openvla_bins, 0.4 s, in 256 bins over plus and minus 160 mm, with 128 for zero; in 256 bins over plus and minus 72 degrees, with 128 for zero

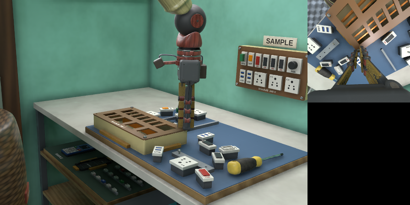R 91 56 988, -1 97 25, -2 -25 97, 7. Camera 380, 2 -97 -25

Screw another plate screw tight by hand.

128 129 126 127 159 136 0
